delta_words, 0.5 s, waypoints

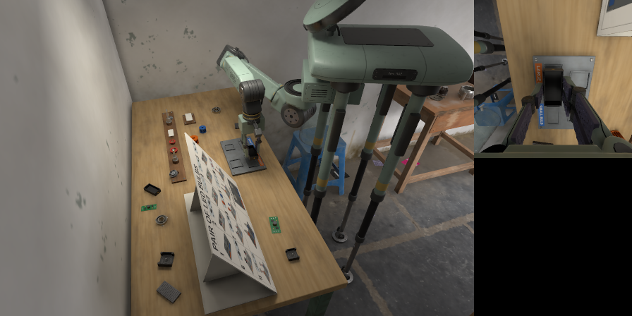R 35 705 867, 0 100 1, -97 1 -26, 33. Base. Camera 1657, -2 65 76, 100 3 0

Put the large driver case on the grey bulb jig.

R down 7 tipaway 0 close 6 B500500500
